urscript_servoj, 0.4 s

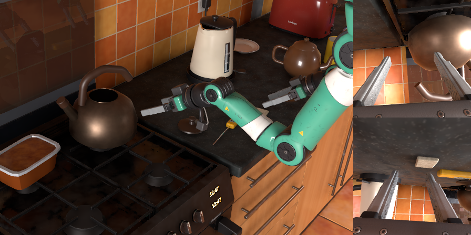R joints 13 -15 116 25 -54 -32, 373 -201 42, 78 17 -61, -22 98 0, 51. L joints 0 13 99 0 -55 0, 534 200 119, 84 0 -54, 0 100 0, 80. Torso joints 635. Base. Camera -316 1274 920, 50 -69 -52, -78 -62 7
servoj([0.2275, -0.2687, 2.0245, 0.4377, -0.9356, -0.5546]) # right
rq_move(92) # right
servoj([0.0003, 0.2230, 1.7338, 0.0003, -0.9566, -0.0003]) # left
rq_move(0) # left
set_torso([0.635])
set_base([0.000, 0.000, 0.0000])

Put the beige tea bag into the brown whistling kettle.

servoj([0.1400, -0.3239, 2.0865, 0.3513, -0.9309, -0.4419]) # right
